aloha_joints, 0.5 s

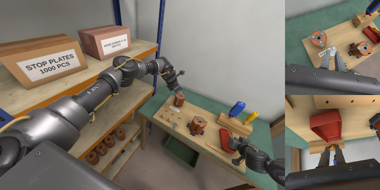R joints 79 47 -131 97 11 -45 -72, 635 -349 105, 81 1 -59, -2 100 0, 17. L joints 91 5 -109 46 -41 18 89, 761 33 241, 34 -45 -82, -80 -61 0, 15. Torso joints 927. Base. Camera 126 34 741, 68 31 -67, 41 -91 0
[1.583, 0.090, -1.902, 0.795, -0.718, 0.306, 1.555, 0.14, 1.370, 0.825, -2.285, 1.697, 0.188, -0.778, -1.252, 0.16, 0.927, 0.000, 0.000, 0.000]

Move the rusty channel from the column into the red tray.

[1.586, 0.092, -1.901, 0.798, -0.719, 0.305, 1.556, 0.00, 1.238, 0.814, -2.192, 1.618, 0.255, -0.750, -1.340, 0.13, 0.925, 0.000, 0.000, -0.001]
